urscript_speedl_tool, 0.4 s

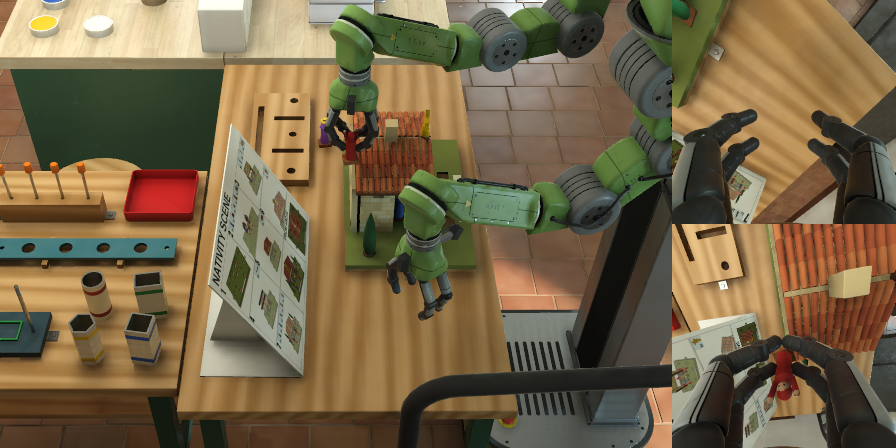R 39 1136 1350, -1 100 0, 99 1 -12, 0, tips 18 -9 144, 18 6 143, -18 15 146, -18 -16 146. L 157 1259 1049, 0 100 0, 58 -1 -82, 60, tips 19 38 147, 18 -38 147, -18 -38 146, -18 37 146. Base. Camera 1383, 0 71 70, 100 -1 0

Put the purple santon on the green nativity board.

speedl(in_tool([-0.055, 0.181, -0.005, 0.00, 0.00, 0.00]), a=5) # right
rq_move(255) # right
set_thumb([0.000, 0.000, 0.000]) # right
set_index([0.000, 0.000, 0.000]) # right
set_middle([0.000, 0.000, 0.000]) # right
set_ring([0.000, 0.000, 0.000]) # right
speedl(in_tool([0.000, 0.000, 0.000, 0.00, 0.00, 0.00]), a=5) # left
rq_move(134) # left
set_thumb([0.000, 0.000, 0.000]) # left
set_index([0.000, 0.000, 0.000]) # left
set_middle([0.000, 0.000, 0.000]) # left
set_ring([0.000, 0.000, 0.000]) # left
set_base([0.000, 0.000, 0.000])
